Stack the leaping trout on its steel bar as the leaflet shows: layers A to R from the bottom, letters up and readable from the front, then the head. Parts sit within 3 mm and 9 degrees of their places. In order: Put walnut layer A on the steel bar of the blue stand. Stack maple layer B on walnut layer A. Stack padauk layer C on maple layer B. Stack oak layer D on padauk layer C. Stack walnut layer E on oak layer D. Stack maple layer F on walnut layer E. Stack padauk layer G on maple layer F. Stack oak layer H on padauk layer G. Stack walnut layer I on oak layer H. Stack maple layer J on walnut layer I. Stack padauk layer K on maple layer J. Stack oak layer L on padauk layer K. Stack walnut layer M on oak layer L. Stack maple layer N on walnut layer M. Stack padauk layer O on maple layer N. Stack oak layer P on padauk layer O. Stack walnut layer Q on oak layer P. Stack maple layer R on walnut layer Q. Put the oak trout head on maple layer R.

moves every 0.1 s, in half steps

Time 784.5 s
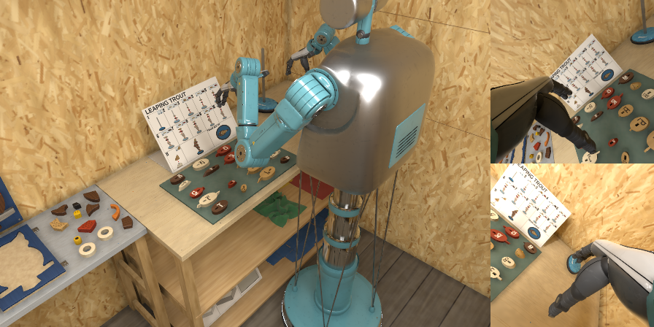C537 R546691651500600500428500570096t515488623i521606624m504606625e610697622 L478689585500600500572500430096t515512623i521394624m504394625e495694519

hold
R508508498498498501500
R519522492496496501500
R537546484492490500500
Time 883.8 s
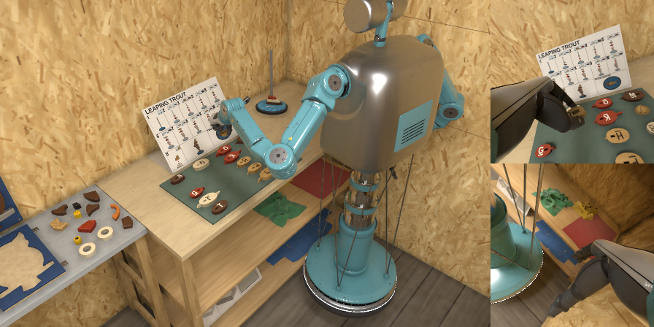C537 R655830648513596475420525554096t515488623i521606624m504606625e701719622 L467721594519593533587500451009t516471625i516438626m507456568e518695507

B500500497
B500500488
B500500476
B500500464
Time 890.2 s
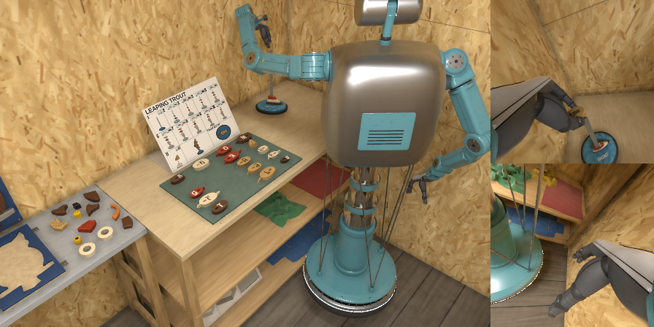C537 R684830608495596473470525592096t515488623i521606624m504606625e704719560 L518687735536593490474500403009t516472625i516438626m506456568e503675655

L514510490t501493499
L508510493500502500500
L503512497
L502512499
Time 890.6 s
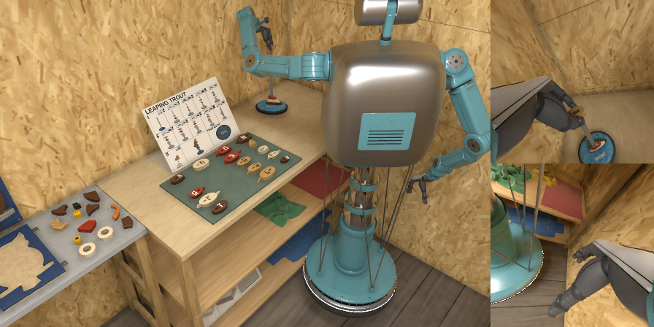C537 R684830608495596473470525592096t515488623i521606624m504606625e704719560 L520689734536593489472500404009t516471625i516438626m506456568e503677653

L500514500
L500514500
hold
hold
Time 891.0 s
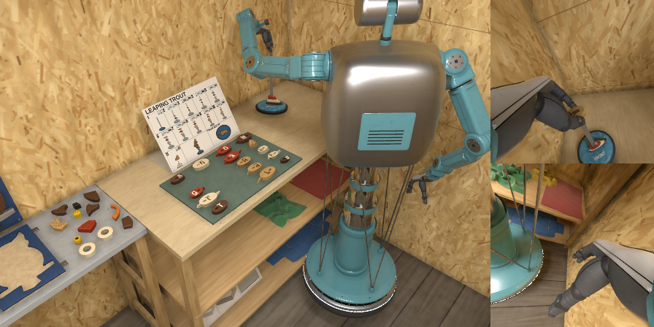C537 R684830608495596473470525592096t515488623i521606624m504606625e704719560 L520691733536593489472500404009t517472625i516439626m506456568e502679653

L501502502
hold
hold
hold
L501508502t499493498
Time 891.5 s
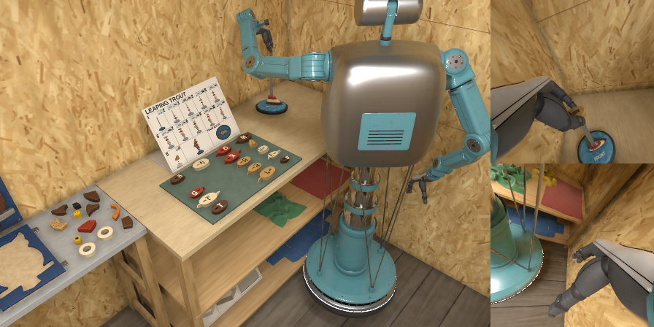C537 R684830608495596473470525592096t515488623i521606624m504606625e704719560 L520691733536593489472500404009t517472625i516439626m506456568e502679653

L500516500t499492498i500506499m500500499
L500530500t499491497i500507498
L500544500i501507498m500500498
L501564502t500493498i501505499
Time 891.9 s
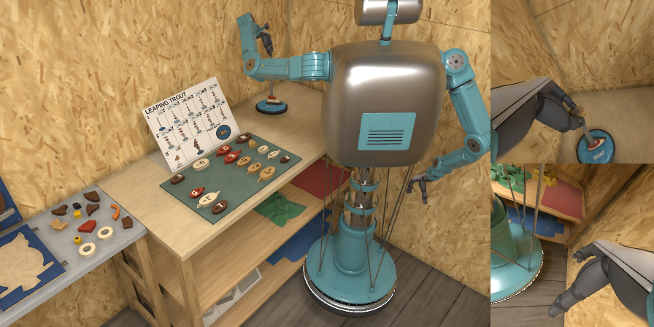C537 R684830608495596473470525592096t515488623i521606624m504606625e704719560 L520696733536593489472500404009t516472625i515439626m506456567e502682651

L501580502i501504499m501500500
L500590500m500500501
L500594500i500504499m500500502
L500594500
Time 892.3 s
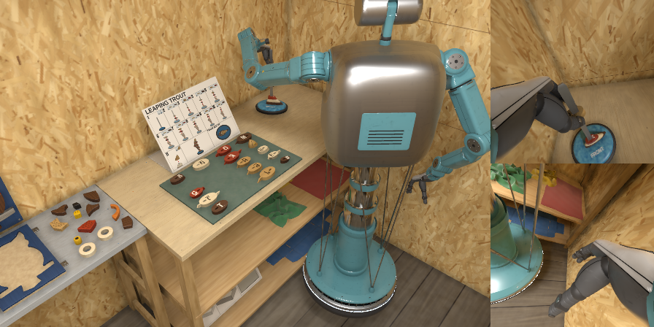C537 R684830608495596473470525592096t515488623i521606624m504606625e704719560 L520716733536593489472500404009t517472625i516439626m506456567e503690648

L500594500
L499594503
L501594502
L500592500
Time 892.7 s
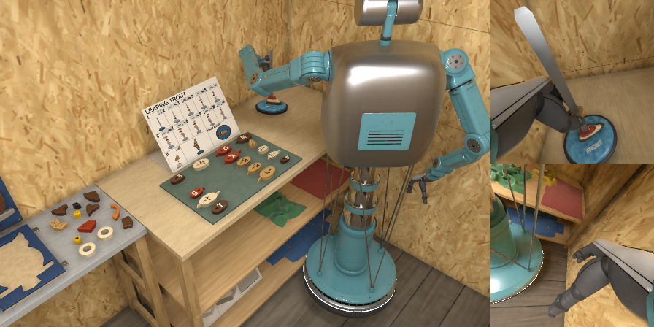C537 R684830608495596473470525592096t515488623i521606624m504606625e704719560 L520736733536592489472500404009t517472625i515439626m506456568e507697647

L500588500
L500572500
L500552500
L501532502
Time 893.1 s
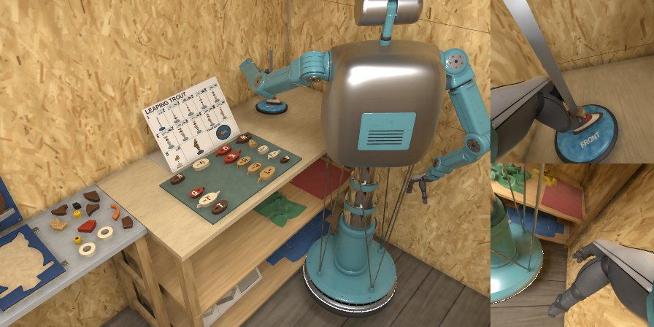C537 R684830608495596473470525592096t515488623i521606624m504606625e704719560 L520750733537592489472500404009t517472625i515439626m506456568e511700648

L499518503500500500500
hold
Lt499494499
hold
Lt499492498i501506498
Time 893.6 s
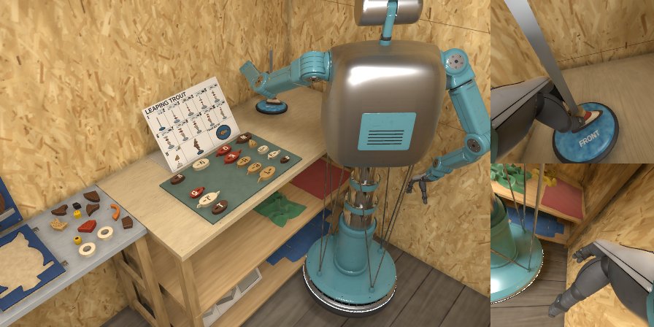C537 R684830608495596473470525592096t515488623i521606624m504606625e704719560 L520754734537592489472500404009t517472625i515439626m506456568e512700649

Lt499493499i501504499
L500500500t500498500i500501500
L500498500t500501500i500499500
Lt500501500i499499500
L498498501t500502500i500498500
L492494502t500502500i500497500
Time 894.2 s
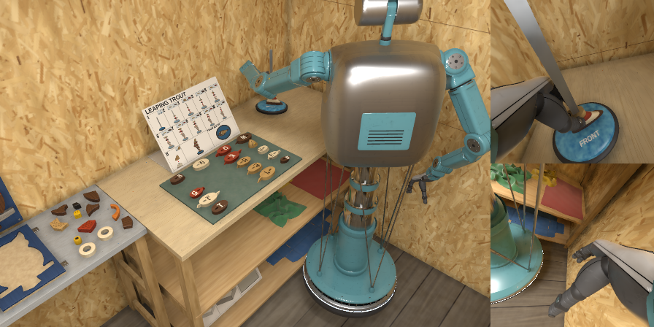C537 R684830608495596473470525592096t515488623i521606624m504606625e704719560 L520753734536592489472500404012t517474625i515437626m506456568e512700648

L485486505t500505500i500493500m500500501
L471472509t499509499i499489499m500500502
L459462510t499507499m500500502
L454458500t499502500i500495500m500500502
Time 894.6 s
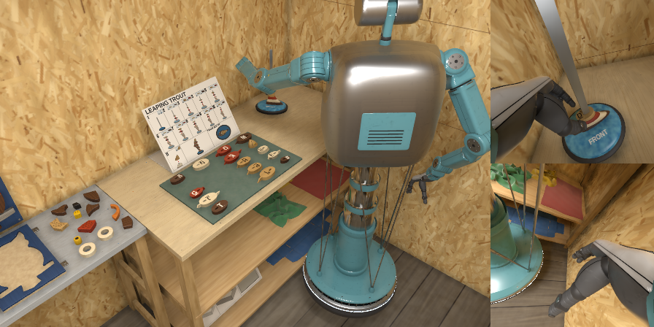C537 R684830608495596473470525592096t515488623i521606624m504606625e704719560 L514748735537592489472500404025t516481625i515427625m506456569e511695652

L455462483t499499500m500500502
L462470451m500501504
L471480419e434532403
L483488396500508500500
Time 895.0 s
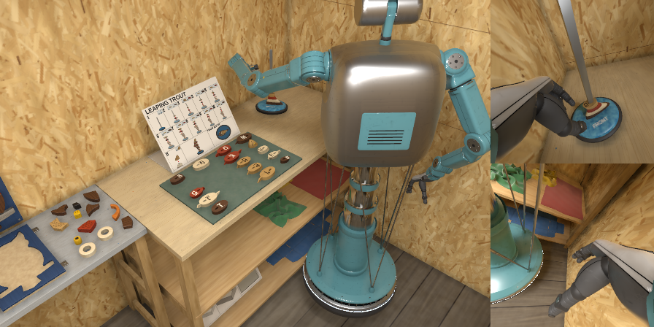C537 R684830608495596473470525592096t515488623i521606624m504606625e704719560 L506742726536593489472500404024t515481625i515426626m506457573e502697641

L496494386499520498500
L513504387499542498500
L527512389500560500500
L536516393500572500500
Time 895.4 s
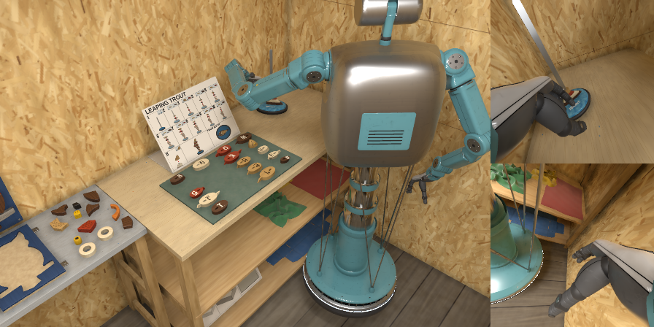C537 R684830608495596473470525592096t515488623i521606624m504606625e704719560 L507742702531593481447500415024t515480625i515426626m506457574e493699623

L542518393499578498500
L545518394499580498500
L545518394500580500500
L544518392500580500500
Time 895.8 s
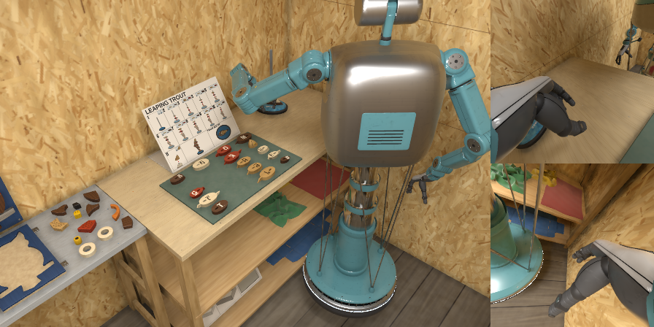C537 R684830608495596473470525592096t515488623i521606624m504606625e704719560 L516746679515594468410500457024t515480625i515426626m506457574e491699617

L544518390499580498500
L544518390499580498500
L544518392499580498500e489488478
L544518390499578498500e483476484
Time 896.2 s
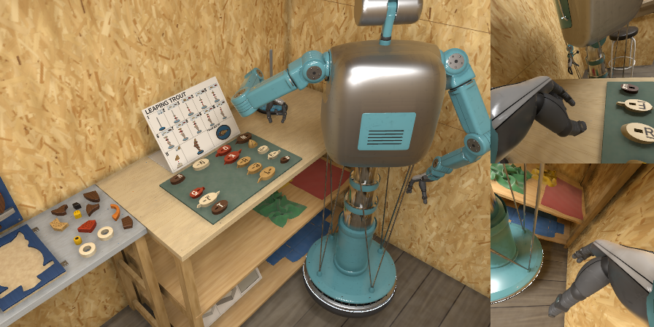C537 R684830608495596473470525592096t515488623i521606624m504606625e704719560 L524749655495594466401499514024t515480625i515426626m506457574e489697611

L543518388499578498500e487482485
L542518393499576498500e496496487
L540518400499572498500e499496496
L537524409499562498500e502504499
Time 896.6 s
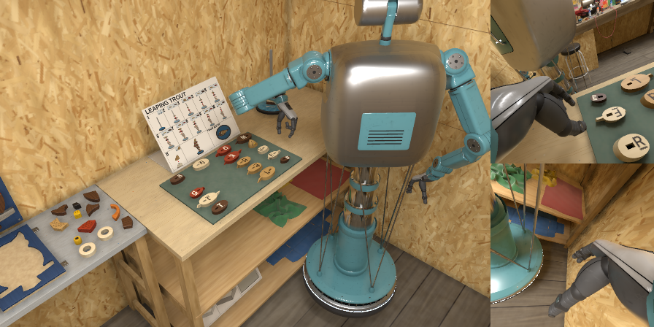C537 R684830608495596473470525592096t515488623i521606624m504606625e704719560 L532753633478594474423499564024t515480625i515426626m506457574e487695608

L532528419499554498500
L524528434497542499500
L517522455499528498500
L509512476499514498500e505504503
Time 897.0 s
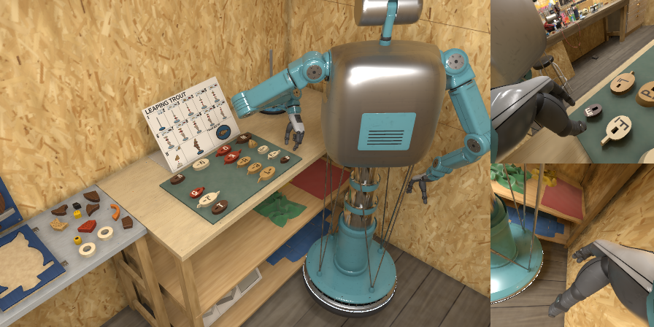C537 R684830608495596473470525592096t515488623i521606624m504606625e704719560 L537758619471594482447500585024t515480625i515426626m506457574e489699607

L504504492500506500500
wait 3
L500500500
hold
hold
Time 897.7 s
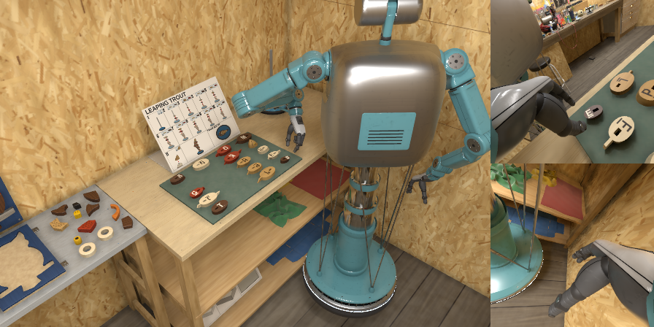C537 R684830608495596473470525592096t515488623i521606624m504606625e704719560 L537759618471594483450500586024t515480625i515426626m506457574e489698607

L497504497
L493508492
L485516486
L480524481
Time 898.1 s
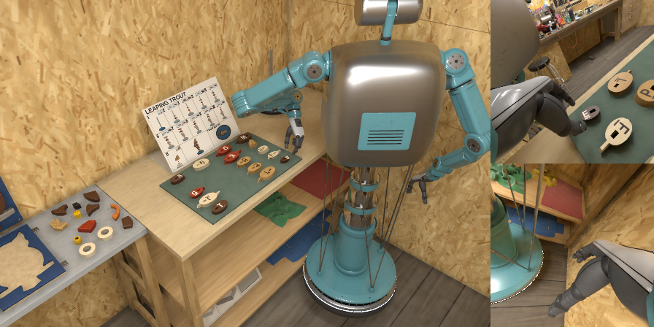C537 R684830608495596473470525592096t515488623i521606624m504606625e704719560 L535762616471594483450500586024t515480625i515426626m506457574e488697606

L477526480500502500500
L480528481
L484526488
L489524493
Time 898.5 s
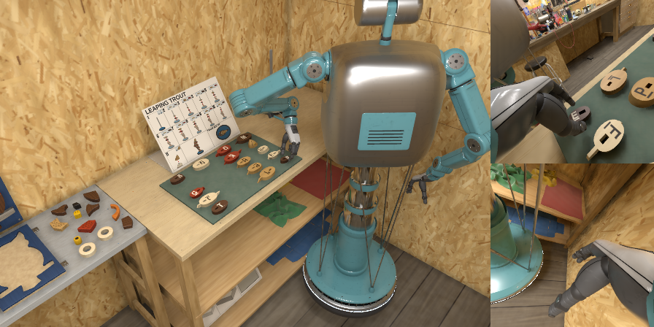C537 R684830608495596473470525592096t515488623i521606624m504606625e704719560 L531767613470594483450500587024t515480625i515426626m506457574e486695604

L492522494
L494520495
L497514499
L497508499
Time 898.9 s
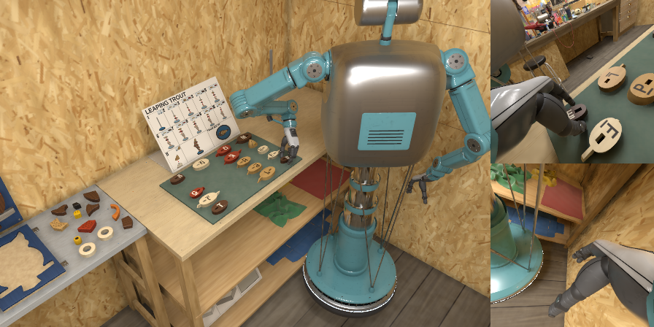C537 R684830608495596473470525592096t515488623i521606624m504606625e704719560 L530770612470594483450500587024t516480624i515426626m506457574e487696603

hold
hold
L498504501t500495500i500506500
L498500501
Li500506500
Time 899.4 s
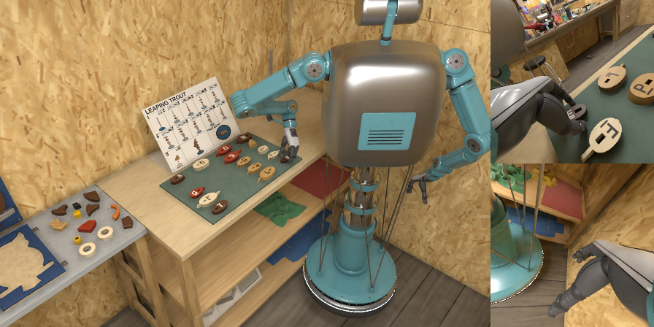C537 R684830608495596473470525592096t515488623i521606624m504606625e704719560 L530770612470594483450500587020t516478625i515429626m506457574e487696603

Lt500495500i500507500
Lt500495500i500506500
Lt499495500i500507500
Lt499498500i500507500
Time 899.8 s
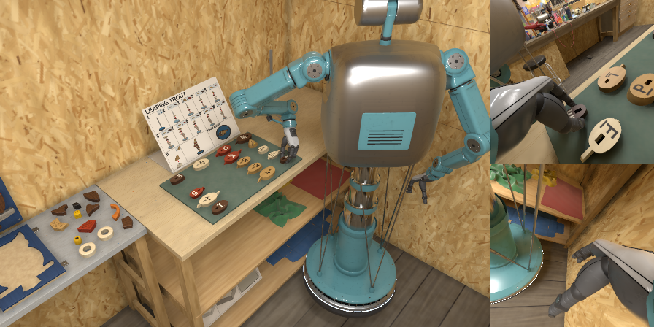C537 R684830608495596473470525592096t515488623i521606624m504606625e704719560 L530770612470594483450500587013t516474625i515435626m506457574e487696603

Lt500496499i501506498
Lt500493498i501508497m500500497
Lt501492498
Lt500495499i500504499m500500497
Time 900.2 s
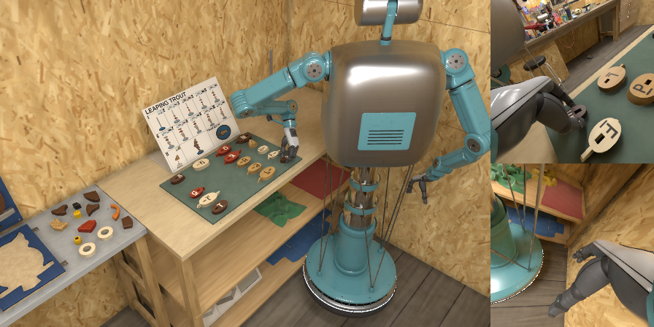C537 R684830608495596473470525592096t515488623i521606624m504606625e704719560 L530770612470594483450500587012t515474624i515437626m507457572e487696603

L500498500t500496499m500500497
L499488498m500500497
L499474498
L500454500
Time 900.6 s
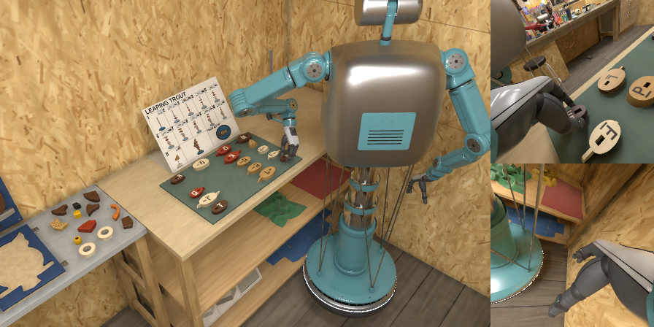C537 R684830608495596473470525592096t515488623i521606624m504606625e704719560 L530769612470594483450500587012t515474624i515436626m507456569e486694603

L500442500
L500448500
L500464500
L500482500
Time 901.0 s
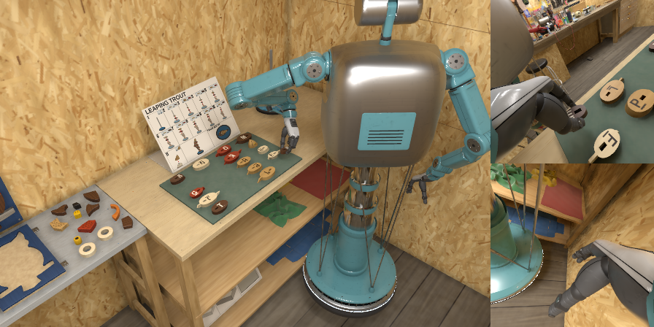C537 R684830608495596473470525592096t515488623i521606624m504606625e704719560 L530757612470594483450500587012t515474624i515436626m507457568e483687605

hold
hold
hold
L498490515499492498500
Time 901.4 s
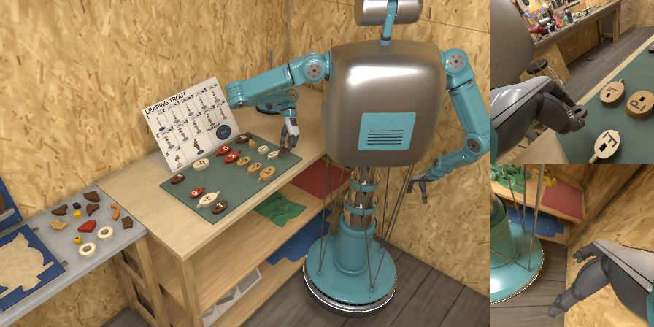C537 R684830608495596473470525592096t515488623i521606624m504606625e704719560 L530756612471594483450500586012t515474624i515436626m507457568e482686605

L494478535500480500500
L488460564500464500500
L485444588500450500500
L484432603500440500500
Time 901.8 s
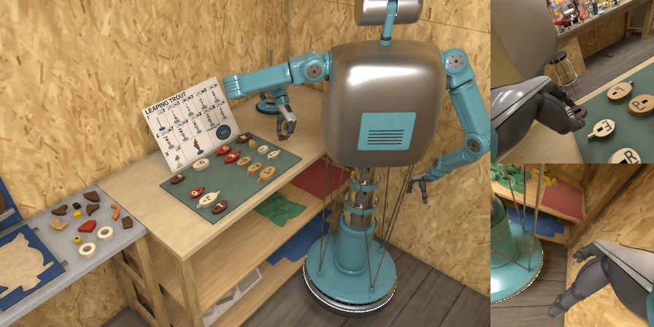C537 R684830608495596473470525592096t515488623i521606624m504606625e704719560 L528747627477594475427500568012t515474624i515436626m507457568e480680608

L482428606500436500500
L481428608500436500500t501495499
L479428609500436500500t501494499i501506499m500500499
L481428608500436500500t501493498i501507498
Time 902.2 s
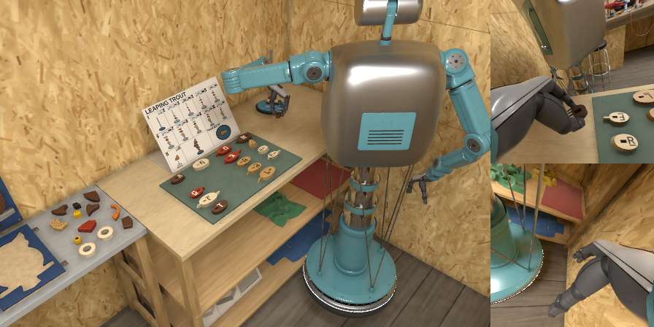C537 R684830608495596473470525592096t515488623i521606624m504606625e704719560 L525733647489594468406500533012t516474624i515436626m507456568e479674611

L481428608500436500500t500492499i501508498m500499498
L481428606500436500500m500499498
L482430606500436500500m500499498
L482430604501436502500
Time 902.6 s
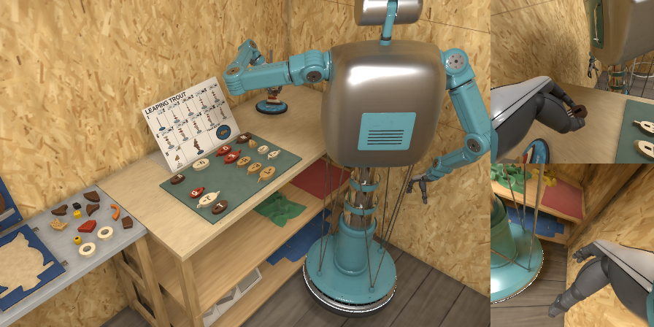C537 R684830608495596473470525592096t515488623i521606624m504606625e704719560 L522717670506594466401501486012t515473625i515437626m507455566e481677617

L480430605501436502500
L481428606503436501500
L482430606503436501500
L482430606501436502500
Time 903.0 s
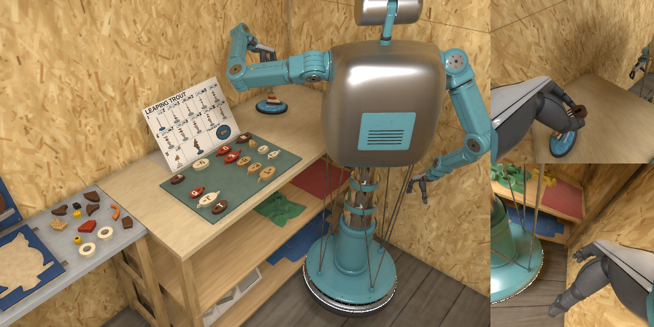C537 R684830608495596473470525592096t515488623i521606624m504606625e704719560 L518700695522594474422500438012t515473625i515437626m507455565e485678627

L482430606501436502500
L484436603501438502500
L485444601503444501500
L485464599503454501500
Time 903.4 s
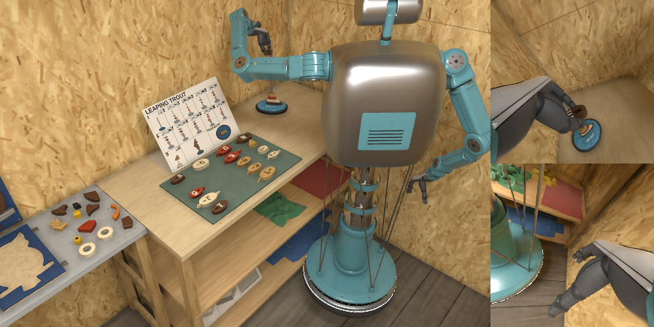C537 R684830608495596473470525592096t515488623i521606624m504606625e704719560 L515687715530594483451500413012t515473625i515437626m507455565e490675640

L486484596501462502500
L486498590501470504500
L488504583501476504500
L490506562501482504500
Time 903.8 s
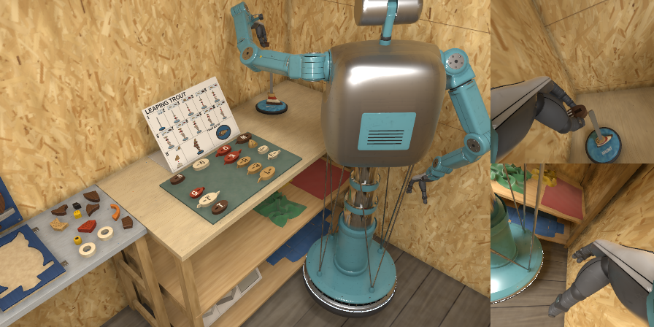C537 R684830608495596473470525592096t515488623i521606624m504606625e704719560 L513685734534594490472500404012t515473625i515437626m507455565e499670652

L493504540503488503500
L496504520
L498504507501498502500t501494499i501505499
Lt501495499m500501501
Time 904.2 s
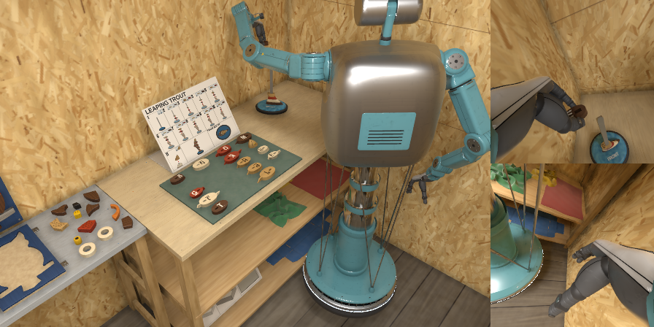C537 R684830608495596473470525592096t515488623i521606624m504606625e704719560 L512686739533594493477500403012t515473625i515437626m507455565e502668656

Lm500501502
L500500500
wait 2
L507500496
L514502490
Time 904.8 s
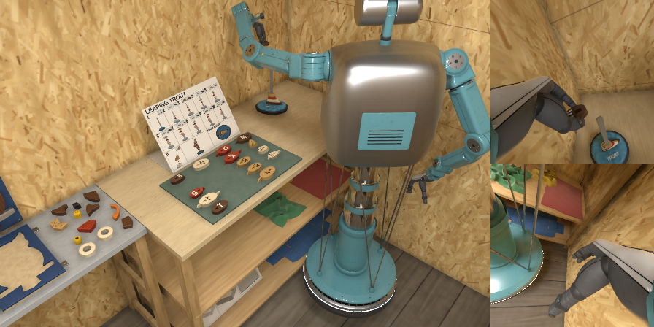C537 R684830608495596473470525592096t515488623i521606624m504606625e704719560 L512686739533594493477500403012t516473625i515436626m507456567e502668655

L517504482
L523504478
L523506480
L520508483
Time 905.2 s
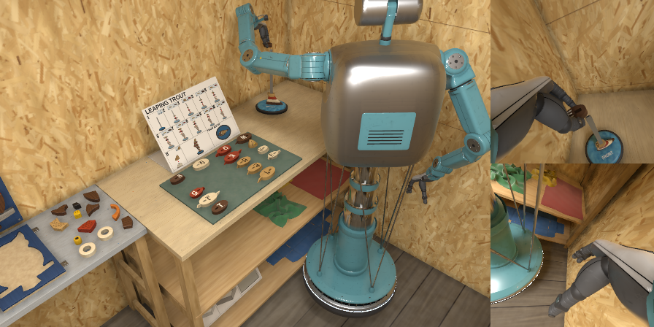C537 R684830608495596473470525592096t515488623i521606624m504606625e704719560 L516687736533594493478500403012t516473625i515436626m507456567e499672651

L514510490
L506510494
L503510497
L502512499
